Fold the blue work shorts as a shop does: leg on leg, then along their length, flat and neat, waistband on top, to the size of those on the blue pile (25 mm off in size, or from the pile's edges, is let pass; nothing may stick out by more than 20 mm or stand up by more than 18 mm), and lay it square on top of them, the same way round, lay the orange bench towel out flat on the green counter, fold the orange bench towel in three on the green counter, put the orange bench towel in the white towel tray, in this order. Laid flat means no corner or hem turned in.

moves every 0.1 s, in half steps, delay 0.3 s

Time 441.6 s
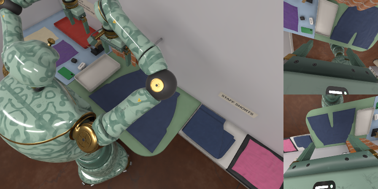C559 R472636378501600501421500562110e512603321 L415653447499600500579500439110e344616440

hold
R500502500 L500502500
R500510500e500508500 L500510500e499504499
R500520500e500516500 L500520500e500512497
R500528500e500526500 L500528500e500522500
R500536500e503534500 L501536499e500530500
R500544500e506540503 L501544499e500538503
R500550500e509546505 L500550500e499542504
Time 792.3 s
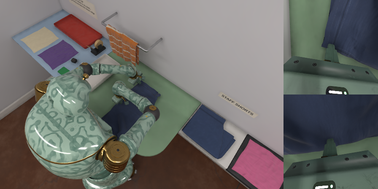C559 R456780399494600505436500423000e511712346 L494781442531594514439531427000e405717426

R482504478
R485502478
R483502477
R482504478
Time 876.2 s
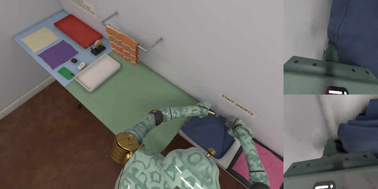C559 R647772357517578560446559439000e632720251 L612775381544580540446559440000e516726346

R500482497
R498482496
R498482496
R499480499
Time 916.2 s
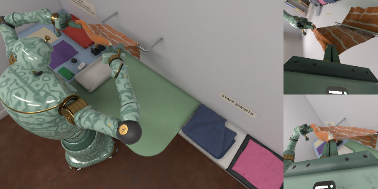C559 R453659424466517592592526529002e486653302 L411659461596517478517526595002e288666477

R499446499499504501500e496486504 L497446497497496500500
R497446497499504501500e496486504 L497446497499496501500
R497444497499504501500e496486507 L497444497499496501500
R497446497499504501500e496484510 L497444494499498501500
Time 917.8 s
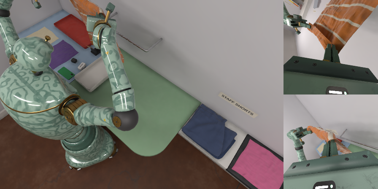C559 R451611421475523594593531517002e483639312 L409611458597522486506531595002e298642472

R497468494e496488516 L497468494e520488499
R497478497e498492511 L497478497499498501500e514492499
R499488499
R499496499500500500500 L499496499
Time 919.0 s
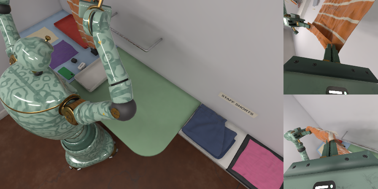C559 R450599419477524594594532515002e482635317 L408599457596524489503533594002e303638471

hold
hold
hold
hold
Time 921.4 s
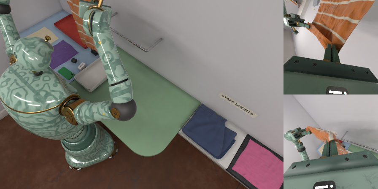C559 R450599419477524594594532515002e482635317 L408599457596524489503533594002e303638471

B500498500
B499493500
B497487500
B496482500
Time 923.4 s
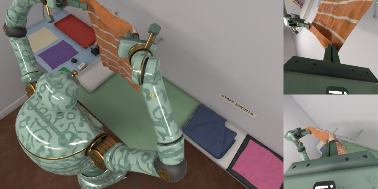C559 R492599368477524594594532515002e525635264 L450599405596524488503533594002e347638418

B492460500
B493464499
B494468499
B495473500
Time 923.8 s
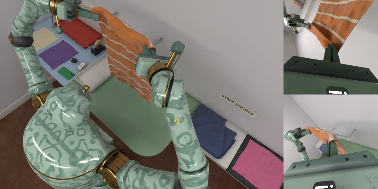C559 R505599352477524594594532514002e537635248 L463599390596524488504533594002e360638403

B496478500
B497484500
B498490500
B499495500
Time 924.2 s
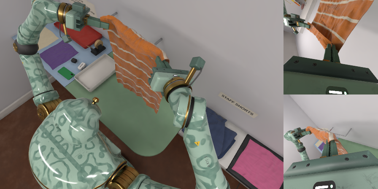C559 R514599341477524594594532514002e545635239 L472599379596524488504533594002e368638394

hold
hold
hold
hold
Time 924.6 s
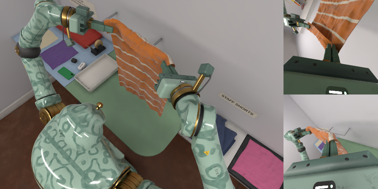C559 R516599338477524594594532514002e547635236 L474599376596524488504533594002e370638392

hold
hold
hold
hold
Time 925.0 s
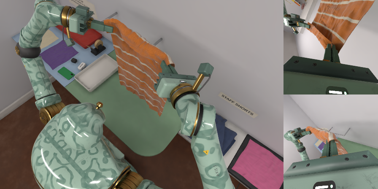C559 R516599339477524594594532514002e547635236 L474599376596524488504533594002e370638392

hold
hold
hold
hold
R503504503 L503504503
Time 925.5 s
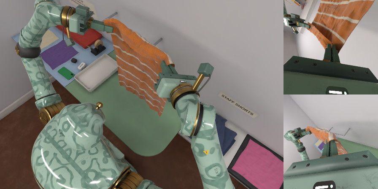C559 R516599339477524594594532514002e547635236 L474599376596524488504533594002e370638392

R509508508e509508508 L509508508
R515514516e515514516 L513512515
R519518520e518518519 L519518520500498500500
R522522523501502499500e519520520 L521522524
R525524526 L524524527503498500500
R527526527 L525526529
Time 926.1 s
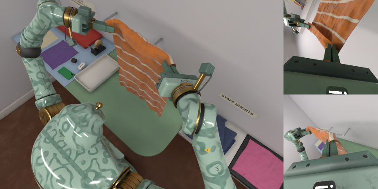C559 R518602341477524594594532514002e550638239 L476602379596524488504533594002e371639393

R527528527 L525526529500498500500
R527528530499502499500 L525526529500496500500
R525526529500502497500 L525526529
R525524529501502499500 L524526527501498499500
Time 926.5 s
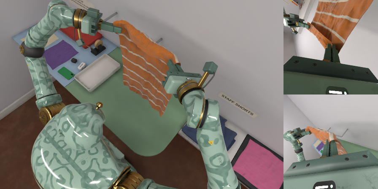C559 R524607347478524595594531514002e553642242 L482607385596524489503531595002e373641395

R527526527 L525526529
R527526527 L525526529503498500500
R527526527501502499500 L525526529
R525526529 L525526529500498500500
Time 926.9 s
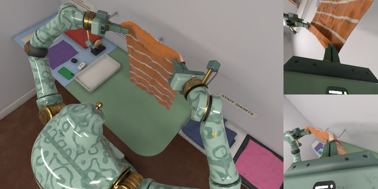C559 R530613354479524595594530513002e555644245 L488613391597524491501531595002e375644398

R525526529 L525526529500496500500
R525526529 L524526530
R527528527499502499500 L525526529
R527526527 L525526529501498499500
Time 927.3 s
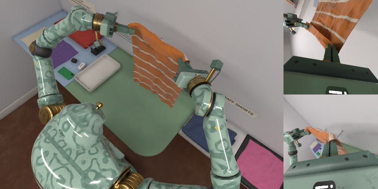C559 R536619360480524595595530512002e557647248 L494619397597524492500530595002e379646400

R525526529501502499500 L523526529
R525528529501504499500 L524526530501496501500
R527526530 L527526530501496501500
R528524528499504499500e501502517 L527524530501496501500
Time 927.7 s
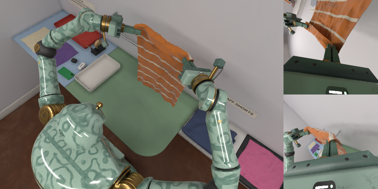C559 R542625366481524595595529512002e558650252 L499626404597524494499529596002e383649402

R527526530499504499500e501502520 L526524531501496501500
R527524530500504500500e502506521 L526524531500496500500
R528524531500504500500 L527526533500496500500
R528526531499504499500 L527526533501496501500
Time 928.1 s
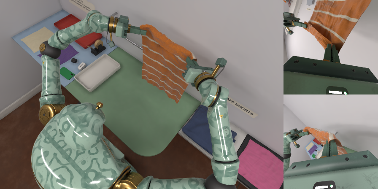C559 R548632373484525595596528509002e559651256 L505632411597525496496528596002e387651404

R528526531500504497500 L527526533501494501500
R527526530500504497500 L526526531
R525526529499506499500 L524526530501496501500e524508503
R524526527 L524526530501496501500e521504500
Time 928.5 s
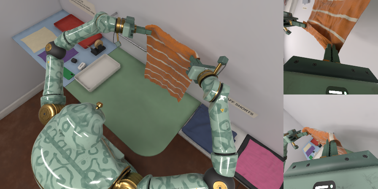C559 R554638380486526596596528507002e560653262 L511637418597526499494527596002e393653405

R525528526500504500500 L523528529501496501500
R524530524500504500500 L521530527500494500500
R520532523499504499500 L521532524
R518532522500504497500 L518532522501496501500
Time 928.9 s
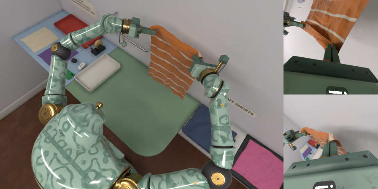C559 R560644387489527596596527504002e560656267 L517644424596527502491527596002e398655406

R518534519500504497500 L517534520501496501500
R516538518500504500500 L516538518501496501500
R515540516500504500500 L515540516
R515538513499504499500 L511536515500496500500
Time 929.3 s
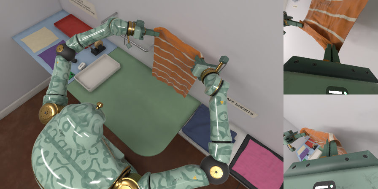C559 R564651392492527596597526501002e560659271 L522651430596527505488526596002e402658406

R510534509 L508532512
R505524507 L506524508501498501500
R504516504500502500500 L504518504
R501506501 L501508501
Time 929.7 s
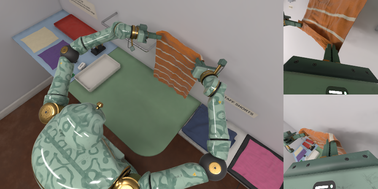C559 R568660396494528596597525498002e561663273 L525660433596528507486526596002e404662407

hold
R499498499
hold
hold
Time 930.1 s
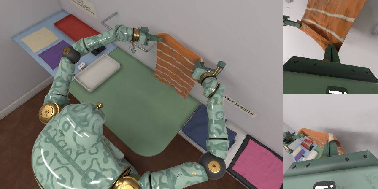C559 R569663397495528596597526498002e561664274 L526663435596528508485525596002e405663408

hold
hold
L499496499
hold
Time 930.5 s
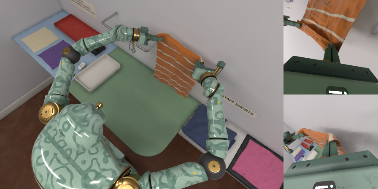C559 R569663397495528596597525498002e561664274 L526663435596528508485525596002e405663408

hold
hold
hold
hold
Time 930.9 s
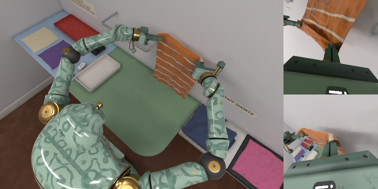C559 R569663397495528596597525498002e561664274 L526663434596528508485525596002e405663408

hold
hold
hold
hold
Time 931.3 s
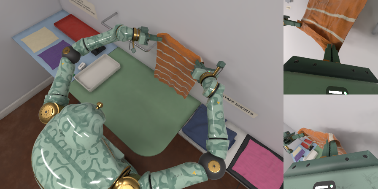C559 R569663397495528596597525498002e561664274 L526663434596528508485525596002e405663408

hold
hold
hold
R497500497 L497500497
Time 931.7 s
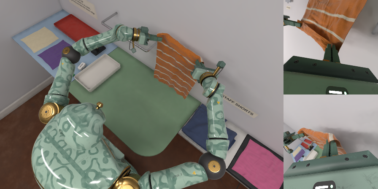C559 R569663397495528596597525498002e561664274 L526663434596528508485525596002e405663408

R494506495 L495506493
R491512489 L491512489
R488522484499500501500 L485522484497500500500
R482532478497500503500 L480530477496500502500
R476538473496500504500 L477538471496500504500
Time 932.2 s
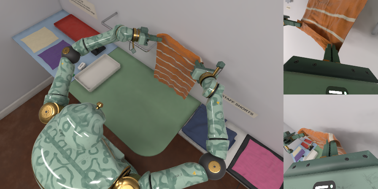C559 R568664396495528596597525498002e561664272 L525664434596528508485525596002e403663408

R473540467494500503500 L474540469496502504500
R471542466493498505500e504496466 L471542466493502505500e480504504
R469542466495496506500 L470542465493502505500
R467540465495498506500 L469540463494502503500
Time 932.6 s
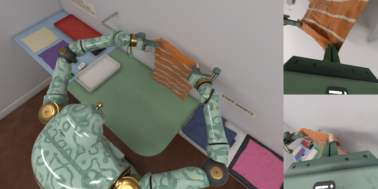C559 R564672391495530595596528497002e563665266 L521671429595530507484527595002e397664408

R469542463495498506500 L469540463494504503500
R470538465495498506500 L470538465493504505500
R467538465495498506500 L471540463495502506500e473492494
R467538465495498506500e502506474 L471540463495502506500e473490494
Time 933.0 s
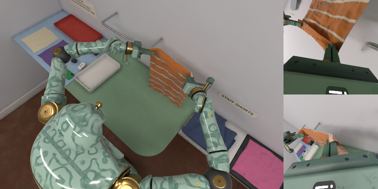C559 R557681384492533594595531497002e563665258 L514680421594533505485531594002e389665409

R470540465493498507500e500504476 L470540465492502506500e476502497
R469540466493498507500 L471538463492502506500e473502497
R469544466492498506500 L470542462492502506500e476504497
R470540467492498506500 L471542463492502506500e479504497
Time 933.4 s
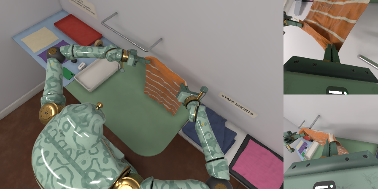C559 R551689376489536593594535497002e564667252 L508689414593536501485535593002e383664408

R469542466492498506500 L471542466490502508500e480510498
R469542466493500507500 L471542466490500508500
R469542466492500509500 L470542465493500507500
R470542465490500508500 L471544466493502507500
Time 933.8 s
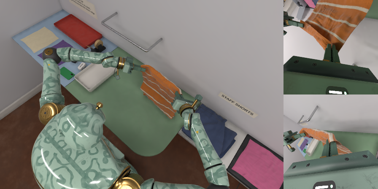C559 R544699369486541590592540496002e564670247 L501699407591540498484540590002e378666407

R470542467492498506500 L471544466492502506500
R470544467493498507500 L471542466492500506500
R470542467493500507500 L471542466492500506500
R471542466492500506500 L473544467493502507500
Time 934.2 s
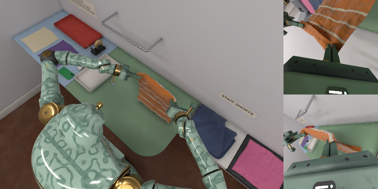C559 R538708362484545588589544494002e564675243 L495708399589545495482544588002e373671407

R470542467492500506500 L473544467493502507500
R470544467492500506500 L473544467492500509500
R470544467492500506500 L471544466492500509500e487518496
R473544467490500508500 L472544469493500507500e487516496
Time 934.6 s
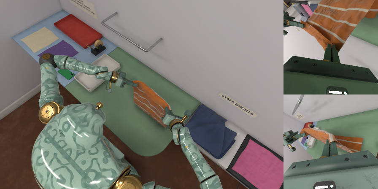C559 R532718354481549585587548492002e564680239 L489718392587549492481548585002e369677406

R472544469490500508500 L472544469492498506500e488522495
R472544469492500506500 L473546467490498508500
R472544469492500506500 L473544467493500507500
R473546467490500508500 L474544469493500507500
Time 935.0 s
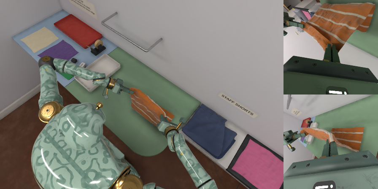C559 R525728347479553582584552488002e563684236 L482728385584553490477552582002e366681405

R474544469492500506500 L473544470492500509500
R475540471493500505500e497512494 L476542473493500507500
R478534477493500505500 L479536476495500506500
R484526482493500505500 L484526482496500504500
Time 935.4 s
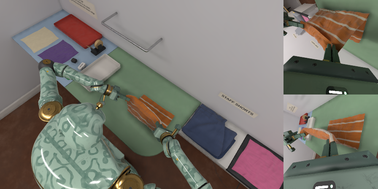C559 R520738341476557579582556485002e562689233 L477737378581557487474556579002e364686404

R490518488 L490518488497500503500
R495508493 L495510493
L497502497499500501500
hold
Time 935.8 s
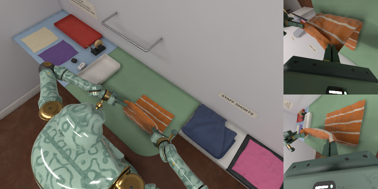C559 R516744336474559576580557482002e562690233 L473744374579559485472557577002e363689404

hold
hold
R496504496499500501500 L497504494
R490510491499500504500 L492510490497500500500
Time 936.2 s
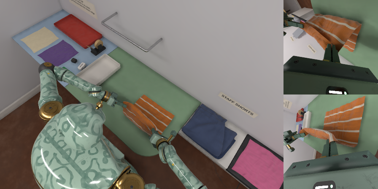C559 R515746336474560576580557482002e562691232 L472745373579560484471558577002e363690403

R485516484497500506500 L487516485493500502500
R482522478496500507500 L482522478492502503500
R478526474495498509500 L478528474490502505500
R476530473493498510500 L476530473490502505500
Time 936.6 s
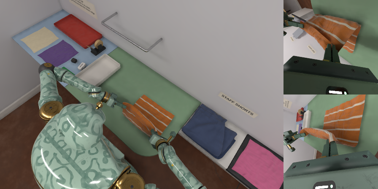C559 R513748334473560575579559482002e561692232 L470747371578560483471559575002e362691403

R475530471493498510500 L473530470490502505500
R474530469493498510500e491520483 L473530470490502505500
R473530467493498510500e489522482 L473530470490502505500
R474528469495498509500e489520482 L473530470489502506500
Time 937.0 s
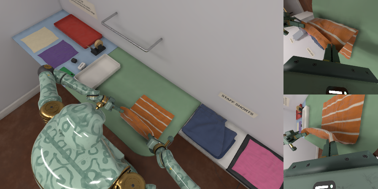C559 R508754328467561572574564480002e560695229 L465754365576561477470564571002e359694401

R473526470495498509500e489518482 L473528470487502505500e487518488
R472528469496498510500e488518484 L473528470489502503500
R472528469498498511500e488516484 L473528470489502501500
R473526467498498511500e488514484 L473528467489502501500e485516487
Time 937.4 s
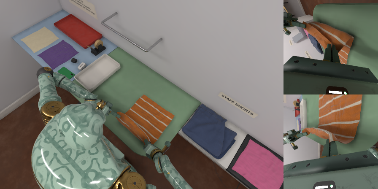C559 R502761321462561569570568478002e558699225 L459761359573562471469568566002e357697399

R473526467496498513500e488514484 L473526467489504501500e484518485
R472524469495498512500e489514485 L472524469489504501500
R472524469496498510500e488514486 L472524469487502502500
R472524469498498511500e488512486 L472524469489502503500
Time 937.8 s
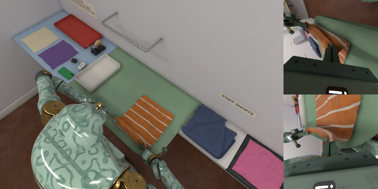C559 R496767314455559567564574477002e555702221 L453767352572559464470573561002e353701396

R471524466498498511500e490510488 L473524467490502502500
R471522466498498511500e490510488 L471524466489502501500
R473522467499498510500e491510489 L471522466489502501500
R472520469499498510500e493510493 L471522466489502501500
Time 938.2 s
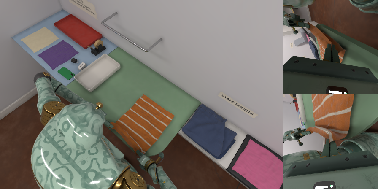C559 R491772308450557565559578477002e553705219 L448771346571558459469577555002e352702395

R473518470498498509500 L476518470492502500500
R478516474498498509500 L478516474492502500500
R481512480 L482512481
R488506486499500504500 L490508488497500500500
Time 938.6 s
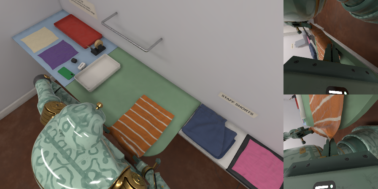C559 R484777300445554564552582477002e551707216 L441777338570554453470582549002e350705393

R494504492 L494504492497500500500
hold
hold
hold
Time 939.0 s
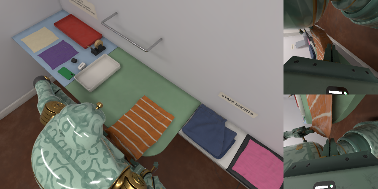C559 R481779297442552563549584476002e550708216 L438779334570552451470583546002e350706392

R497498500500500500532 L499498499500500500532
hold
L500500500
hold
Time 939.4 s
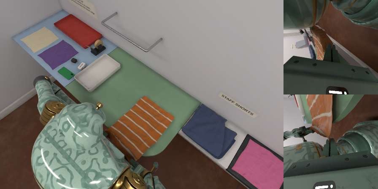C559 R481779297442552563550583476018e550708216 L438779334570552451470584546002e350706392

R501500499
R504498496 L496498502
R507496493501500501500 L493496505
R509494490 L488492508499500499500
